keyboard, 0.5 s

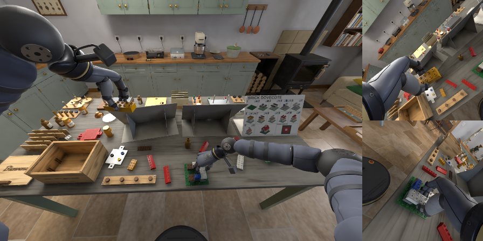R 118 654 300, 0 100 0, -100 0 -9, 25, tips 14 26 124, 23 66 125, 6 66 126, -10 43 56, -22 41 51. L -202 228 327, 0 100 0, -14 0 -99, 25, tips 15 -26 124, 23 -67 125, 6 -67 125, -10 -43 56, -22 -42 51. Base. Head 0 43. Camera 711, 0 68 73, 100 0 0

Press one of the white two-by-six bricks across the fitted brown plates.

R> a1 s1 e2 x14 L> x15
